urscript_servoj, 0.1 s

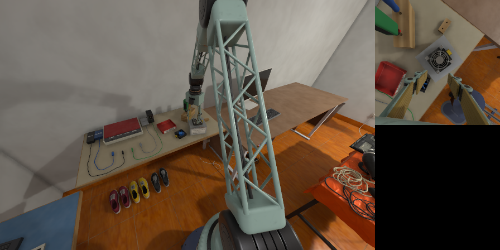R joints 19 42 99 0 39 43, 783 -264 160, 0 0 -100, -88 -47 0, 72. Torso joints 156. Camera 56 171 796, 68 -35 -64, -46 -89 0
servoj([0.3372, 0.7326, 1.7321, 0.0017, 0.6775, 0.7474])
rq_move(150)
set_torso([0.156])

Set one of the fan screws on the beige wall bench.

servoj([0.3373, 0.7415, 1.7330, 0.0017, 0.6683, 0.7386])
rq_move(208)
